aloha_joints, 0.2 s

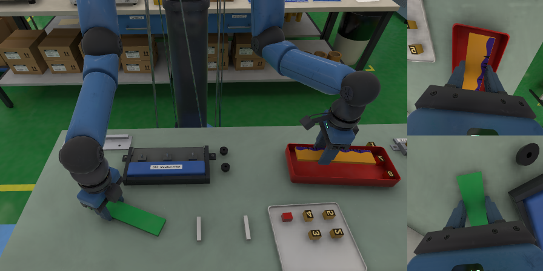R joints -5 26 60 0 -86 -64, 584 -176 14, 0 -1 -100, -93 36 0, 44. L joints 26 10 94 0 -104 61, 453 396 74, 0 -1 -100, -100 6 0, 44. Torso joints 743. Base. Camera 889 68 631, -67 0 -74, 0 100 0
[0.455, 0.170, 1.646, 0.007, -1.821, 1.060, 0.47, -0.082, 0.454, 1.044, -0.008, -1.502, -1.122, 0.47, 0.743, 0.000, 0.000, 0.000]

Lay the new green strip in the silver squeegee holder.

[0.485, 0.187, 1.542, 0.000, -1.728, 1.029, 0.37, -0.081, 0.453, 1.047, -0.007, -1.502, -1.123, 0.36, 0.743, 0.000, 0.000, 0.000]
